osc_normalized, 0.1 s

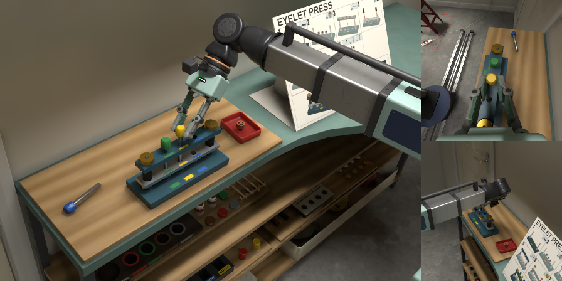R 675 253 150, -13 67 -73, 98 19 1, 21. Camera 59 795 842, 53 -54 -66, -67 -74 7

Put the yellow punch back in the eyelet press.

[-0.001, 0.000, -0.014, 0.000, 0.000, 0.000, 0.77]
